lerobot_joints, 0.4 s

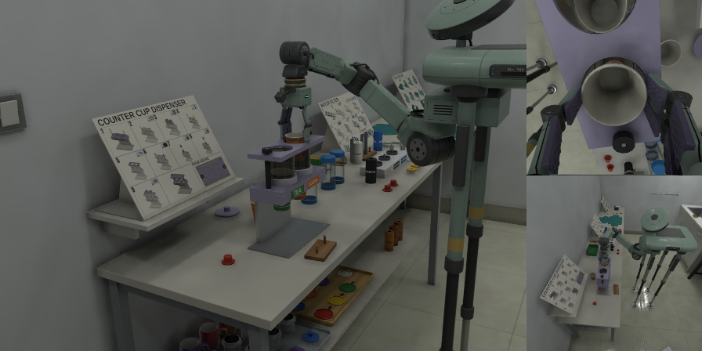R joints 28 118 -65 101 -56 105 5, 576 222 320, 0 0 -100, 99 -17 0, 68. Torso joints 606. Base. Camera -198 1611 682, 52 -80 -29, -85 -53 -4
{"j1.pos": 27.8, "j2.pos": 118.4, "j3.pos": -65.0, "j4.pos": 101.3, "j5.pos": -56.2, "j6.pos": 105.5, "j7.pos": 4.6, "grip.pos": 57, "t1.pos": 606.3, "forward.pos": 0.0, "left.pos": 0.0, "turn_left.pos": 0.0}

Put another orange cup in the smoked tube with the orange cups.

{"j1.pos": 27.8, "j2.pos": 118.4, "j3.pos": -65.0, "j4.pos": 101.3, "j5.pos": -56.2, "j6.pos": 105.5, "j7.pos": 4.6, "grip.pos": 70, "t1.pos": 606.3, "forward.pos": 0.0, "left.pos": 0.1, "turn_left.pos": 0.0}
